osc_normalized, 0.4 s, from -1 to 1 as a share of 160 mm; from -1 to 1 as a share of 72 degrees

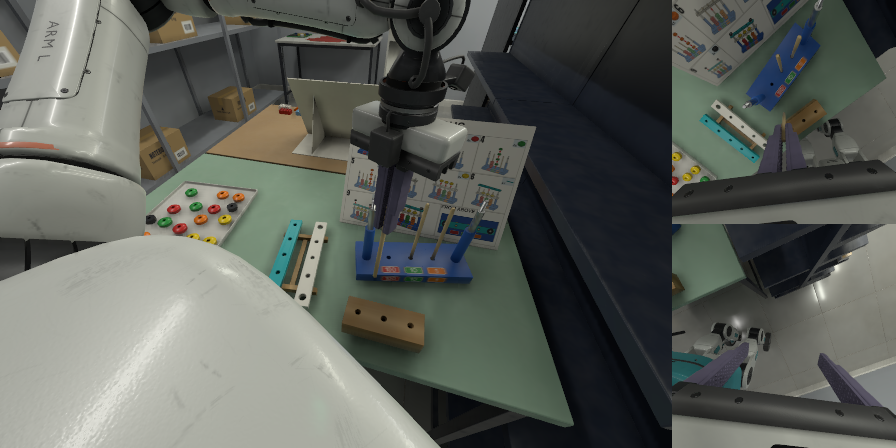R 251 -340 287, 0 0 -100, 0 -100 0, 128. L 384 208 221, -1 0 -100, 0 -100 0, 7. Base. Head 46 44. Camera 127 59 493, 50 52 -69, 72 -70 0

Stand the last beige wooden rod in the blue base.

[0.000, 0.000, 0.000, 0.000, 0.000, 0.000, -1.00, 0.463, 0.131, -0.134, 0.000, 0.000, 0.000, 1.00, 0.000, 0.000, 0.000, 0.000, 0.000]
